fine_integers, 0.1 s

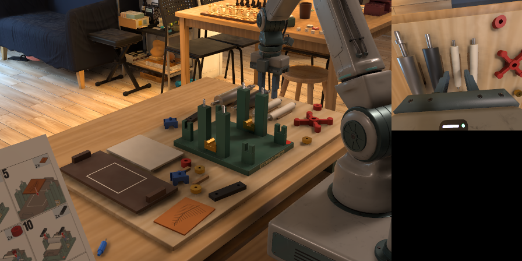R 508 -265 71, 0 1 -100, -100 0 0, 36. Base. Camera -299 935 615, 62 -66 -42, -74 -67 -2
50808,-26463,7116,-22184,22217,103,3566,0,0,0

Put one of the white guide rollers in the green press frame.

50860,-26552,6222,-22221,22060,75,3566,1,1,-1
